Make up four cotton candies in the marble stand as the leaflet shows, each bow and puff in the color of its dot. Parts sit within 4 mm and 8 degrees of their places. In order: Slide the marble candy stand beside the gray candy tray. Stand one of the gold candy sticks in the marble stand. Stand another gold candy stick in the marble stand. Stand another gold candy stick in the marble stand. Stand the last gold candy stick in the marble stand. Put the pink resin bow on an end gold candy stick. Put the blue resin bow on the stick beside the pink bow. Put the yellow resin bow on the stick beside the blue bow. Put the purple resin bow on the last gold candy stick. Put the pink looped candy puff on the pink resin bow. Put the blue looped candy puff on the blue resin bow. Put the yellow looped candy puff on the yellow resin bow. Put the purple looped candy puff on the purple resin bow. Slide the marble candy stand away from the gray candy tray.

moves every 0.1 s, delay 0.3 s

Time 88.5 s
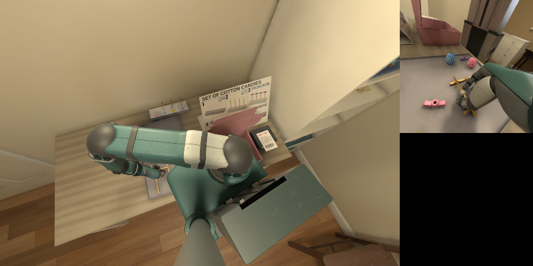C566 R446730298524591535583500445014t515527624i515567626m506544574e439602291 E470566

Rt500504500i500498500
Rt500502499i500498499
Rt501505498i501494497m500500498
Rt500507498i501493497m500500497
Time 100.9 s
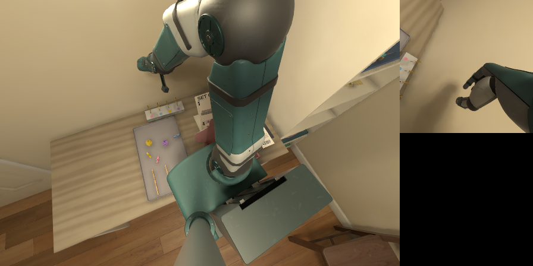C566 R452631386513577563402500521015t515526624i515568626m507544574e513528299 E470566

B483501455
B481501452
B479501449
B478501444
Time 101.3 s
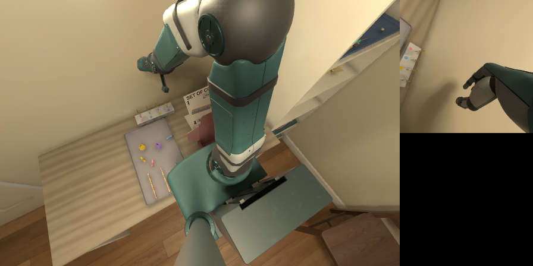C566 R452631386514577563402500521015t515526624i515568626m507544574e512528299 E470566

R501500500 B477501440
B475502436
R501500501500500500500 B473502433
B472502431
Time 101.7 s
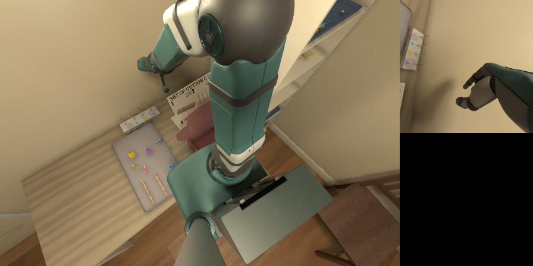C566 R452631386514577563402500521015t515526624i515568626m507544574e512528299 E470566

B472502428
B471502425
B470502423
B469503420
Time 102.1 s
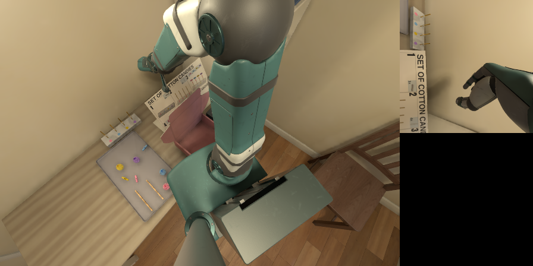C566 R452631386514577563402500521015t515526624i515568626m507544574e511528300 E470566

B468503418
B467503419
B467503418
B467503416
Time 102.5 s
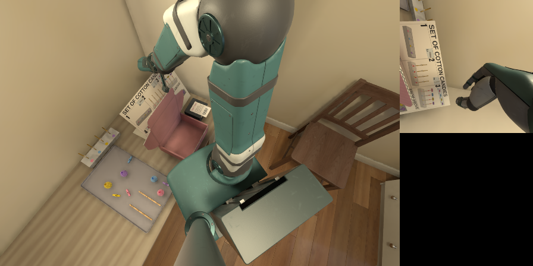C566 R452631386514577563402500521015t515526624i515568626m507544574e513528299 E470566

B467503416
B467503415
B467503415
B467503416
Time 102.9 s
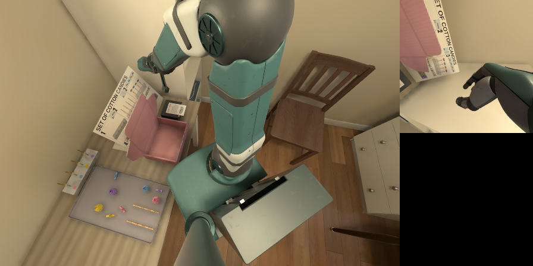C566 R452631386514577563402500521015t515526624i515568626m507544574e511528300 E470566

B467503417
B468503418
B468503419
B469503420
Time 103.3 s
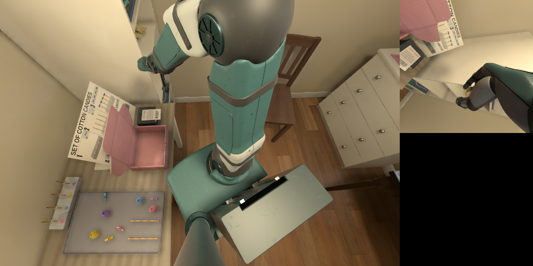C566 R452631386514577563402500521015t515526624i515568626m507544574e511528300 E470566

B469503422
B470503425
B471503428
B473503431
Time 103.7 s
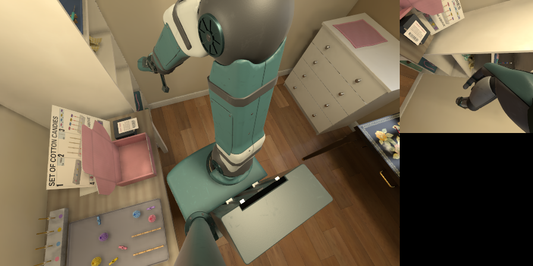C566 R452631386514577563402500521015t515526624i515568626m507544574e511528300 E470566

R500500500 B474503435
B475503438
B476502442
B478502447
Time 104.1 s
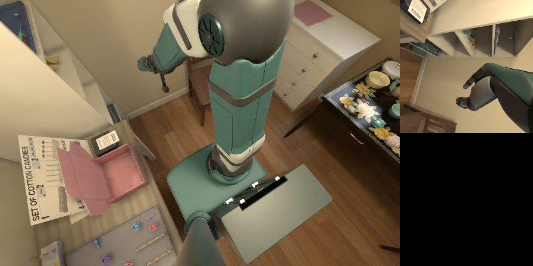C566 R452631386514577563402500521015t515526624i515568626m507544574e511528300 E470566

B480502450
B481502453
R500500500 B483502458
B485502463
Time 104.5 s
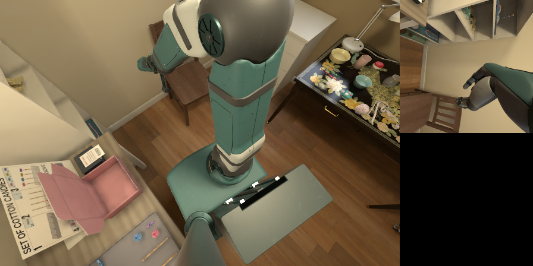C566 R452631386514577563402500521015t515526624i515568626m507544574e513528299 E470566

R499500500 B486502467
B488502470
B490502476
B492501480
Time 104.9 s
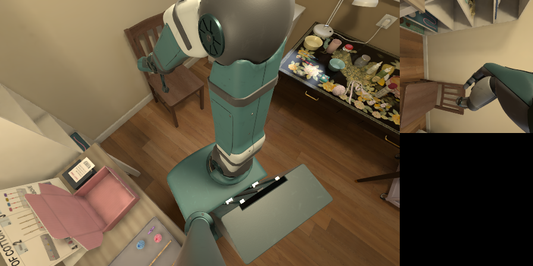C566 R452631386514577563402500521015t515526624i515568626m507544574e512528299 E470566

B494501485
R500500500 B496501489
B498501492
B499501497
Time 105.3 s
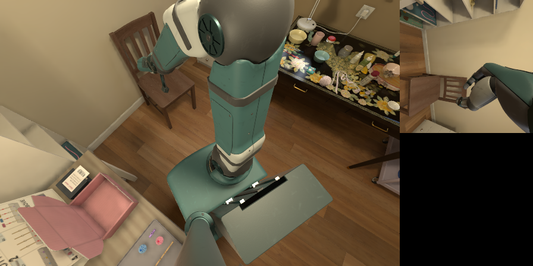C566 R452631386513577563402500521015t515526624i515568626m507544574e513528299 E470566

B497501504
B494501515
B491501528
R499499498 B487501540
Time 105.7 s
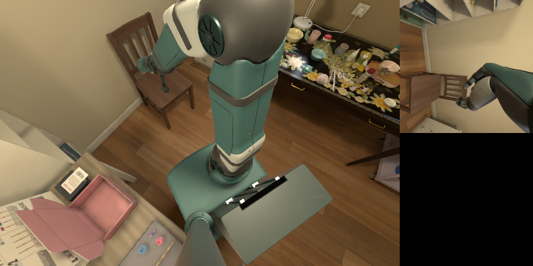C566 R452631386513577563402500521015t515526624i515568626m507544574e513528299 E470566

B484501549
B481500560
B479500570
R500500499 B476499577
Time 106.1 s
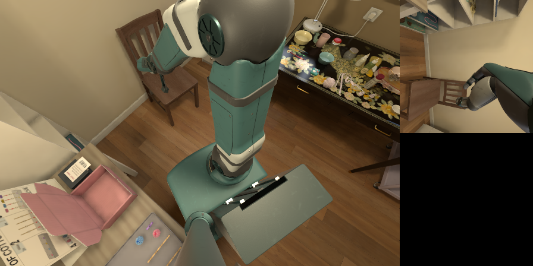C566 R452631386513577563402500521015t515526624i515568626m507544574e513528300 E470566

B474499583
B472498588
R500499499500500500500 B471498592
B471497593
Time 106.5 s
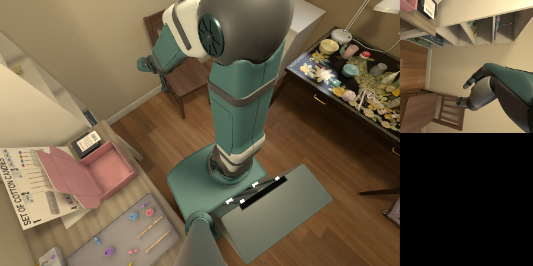C566 R452631386513577563402500521015t515526624i515568626m507544574e513528300 E470566

R500500500 B471497593
B471497591
B472497587
B473497583
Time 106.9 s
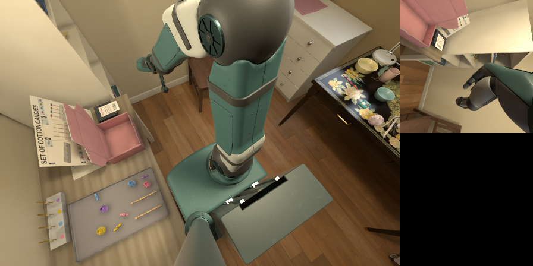C566 R451631386513577563402500521015t515526624i515568626m507544574e513528301 E470566

B475497577
B477497570
B479497562
R501500501 B482498552
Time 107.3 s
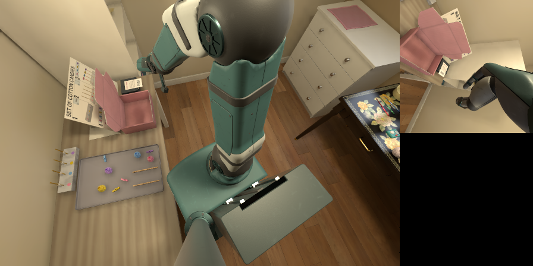C566 R452631386513577563402500521015t515526624i515568626m507544574e513528301 E470566

B485498542
B488498532
B491498522
B495499512
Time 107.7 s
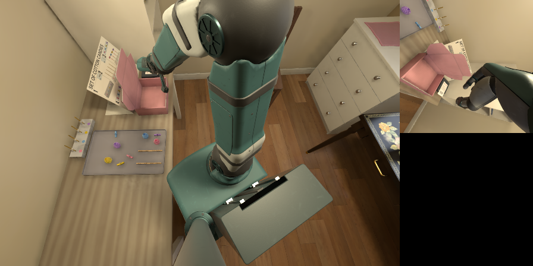C566 R452631386513577563402500521015t515526624i515568626m507544574e513528300 E470566

R501500501 B499499505
B505499509
B511499522
R498501500 B517499537
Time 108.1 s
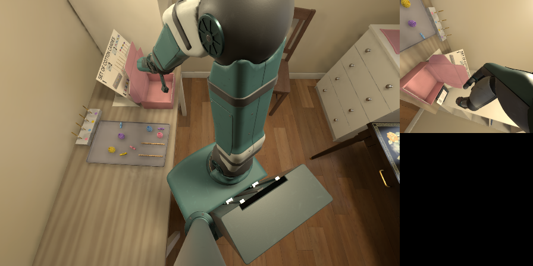C566 R452631386513577563402500521015t515526624i515568626m507544574e513528299 E470566

B521500550
B526500561
B530501569
R499500501 B532501575
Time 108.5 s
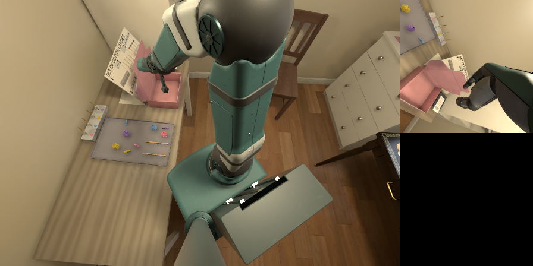C566 R452631386513577563402500521015t515526624i515568626m507544574e514528298 E470566

B534502580
B534502581
B533502578
R500500499 B531502572
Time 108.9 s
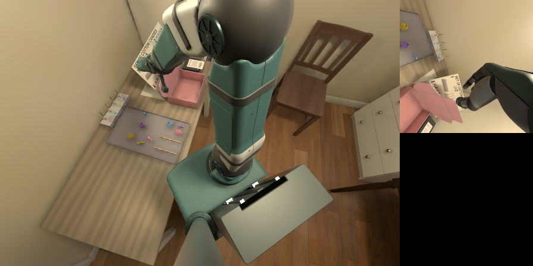C566 R452631386513577563402500521015t515526624i515568626m507544574e514528297 E470566

B528502566
B524501556
B519501544
R501499500 B513501532
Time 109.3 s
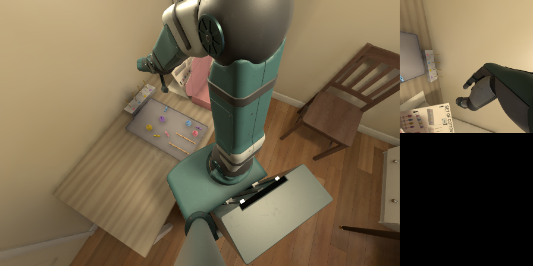C566 R452631386513577563402500521015t515526624i515568626m507544574e514528298 E470566

B507500517
hold
R502500500
hold
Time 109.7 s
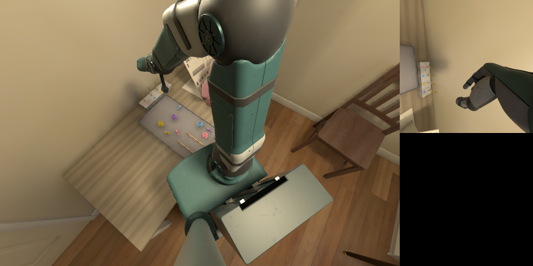C566 R452631386513577563402500521015t515526624i515568626m507544574e514528298 E470566

R500500500
hold
hold
R500512497
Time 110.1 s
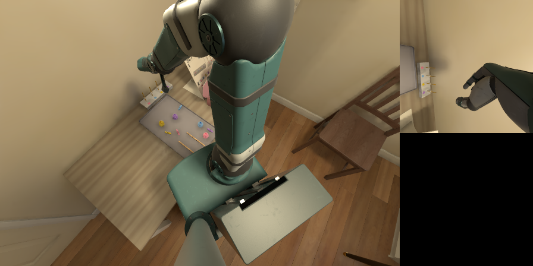C566 R452631386513577563402500521015t515526624i515568626m507544574e513528299 E470566

R500527494500499500500
R500540490500498499500
R501548486500498499500
R503553482500498500500
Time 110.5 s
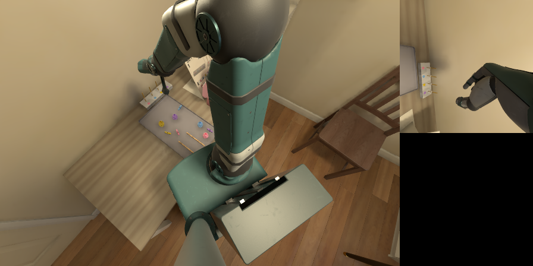C566 R452634385513577563402500521015t515526624i515568626m507544574e512528300 E470566

R503555479500498500500
R503553477500497500500
R504551476499497500500
R506549475499498500500
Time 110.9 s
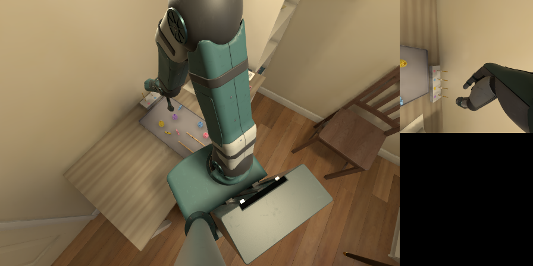C566 R453656379512577563402500518015t515526624i515568626m507544574e503533311 E470566

R507548474499497500500
R507546475500497500500
R508544475500497501500
R509543474
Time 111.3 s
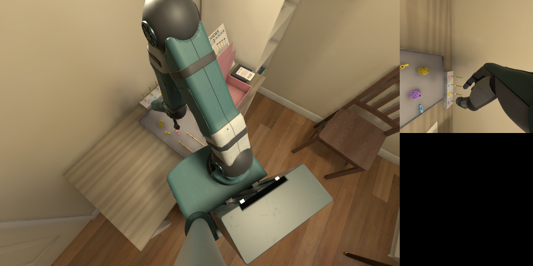C566 R455678368509577563401501514015t515526624i515568626m507544574e488545325 E470566

R510542475499497500500
R509541476500497500500
R509541477501497500500
R509539479501497500500
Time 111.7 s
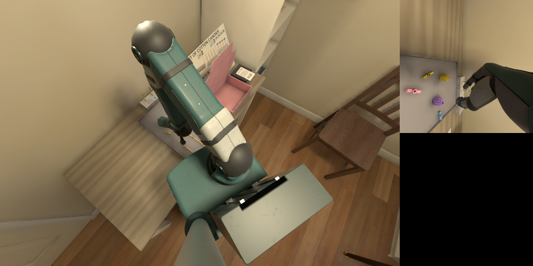C566 R459695359507577563401500511015t515526624i515568626m507544574e474565336 E470566

R508535483501497500500
R505525493
R503516502500501500500
R501511507500502500500
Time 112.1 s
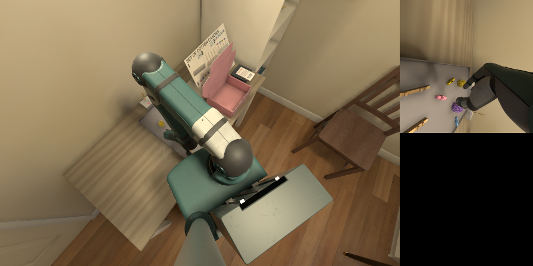C566 R463715348503577564400500505015t515526624i515568626m507544574e464589341 E470566

R501509507500502500500
R500505505
hold
hold
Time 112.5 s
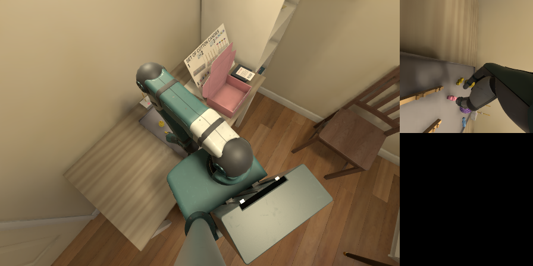C566 R464722349504576564400500506015t515526624i515568626m507544574e463599343 E470566

R501504505500502500500
R502509511500503500500
R502512514500504500500
R502512513500503500500
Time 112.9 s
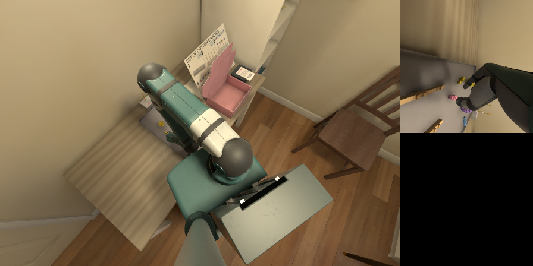C566 R464723350505576564400500507015t515526624i515568626m507544574e464600344 E470566

R501512509500502500500
R501510504
R500506501
R500502501
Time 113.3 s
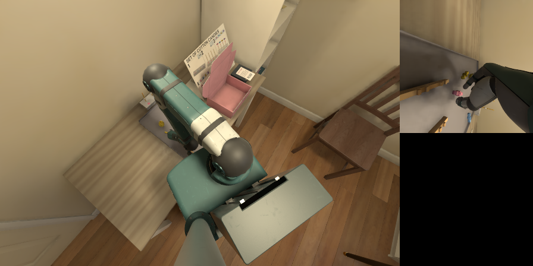C566 R465728356508576564401500512015t515526624i515568626m507544574e466604347 E470566

hold
hold
R501500499t500504500i500494500
hold
Rt500504500i500494500
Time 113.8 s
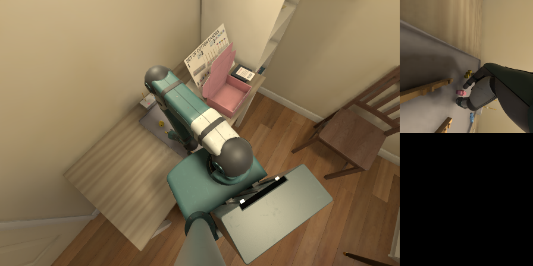C566 R465731356508576564401500513015t515526624i515568626m507544574e467606348 E470566

Rt500504500i501494500
Ri501494500
Rt500504500i501494500
Rt500504500i501494500
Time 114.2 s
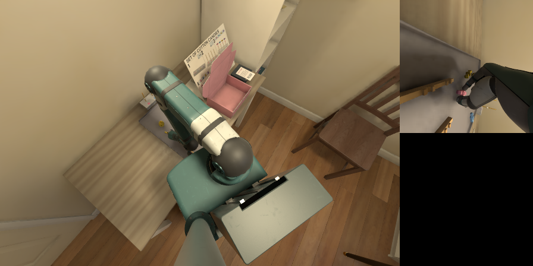C566 R466731356508576564401500513008t515530624i515562626m507544574e467606348 E470566

Rt500502500i500496499
R500500500t500505498i501493497m500500498
Rt501506498i501493497m500500497
Rt501509498i502491498m500500497
